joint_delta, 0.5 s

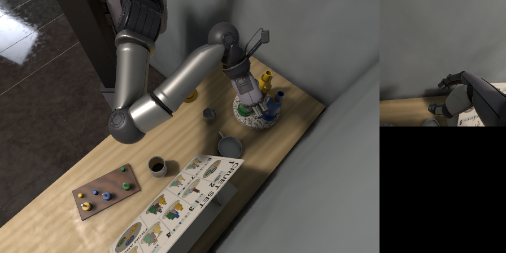R joints 148 102 54 139 52 104 -64, 397 -354 311, 48 9 -87, 19 -98 0, 38, tips 12 14 105, 20 64 105, 5 65 106, -8 34 55. Torso joints 832. Base. Camera 214 -682 873, 0 42 -91, 100 2 0

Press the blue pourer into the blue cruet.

R500500500501500500500501t500500500i500500501m500500500r500500500 B479512375
